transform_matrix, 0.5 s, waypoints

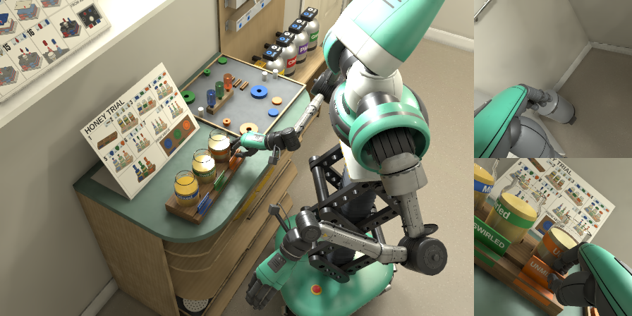R 392 -106 853, 38 -14 -91, 83 -39 40, 0, tips 19 58 117, 21 70 127, 5 70 125, -9 33 67, -19 34 62. L 349 455 970, 0 1 -100, -82 -57 0, 96, tips 15 12 123, 21 -106 124, 4 -106 125, -12 -107 122, -28 -104 102. Base. Camera 448 1001 2083, -3 -67 -74, -100 5 -1
right matrix: 0.411 0.828 0.383 0.392 0.911 -0.389 -0.137 -0.106 0.036 0.405 -0.914 0.853; gripper: 0.000; thumb: 0.019 0.058 0.117; index: 0.021 0.070 0.127; middle: 0.005 0.070 0.125; ring: -0.009 0.033 0.067; little: -0.019 0.034 0.062
left matrix: 0.571 -0.821 -0.005 0.349 -0.821 -0.571 0.014 0.455 -0.014 -0.004 -1.000 0.970; gripper: 0.096; thumb: 0.015 0.012 0.123; index: 0.021 -0.106 0.124; middle: 0.004 -0.106 0.125; ring: -0.012 -0.107 0.122; little: -0.028 -0.104 0.102
base: 0.000 0.000 0.000

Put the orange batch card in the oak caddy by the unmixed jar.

right matrix: 0.411 0.837 0.360 0.394 0.911 -0.395 -0.122 -0.108 0.040 0.378 -0.925 0.847; thumb: 0.017 0.051 0.120; index: 0.021 0.068 0.127; middle: 0.005 0.073 0.126; ring: -0.010 0.033 0.067
left matrix: 0.571 -0.821 -0.006 0.350 -0.821 -0.571 0.014 0.455 -0.015 -0.003 -1.000 0.970
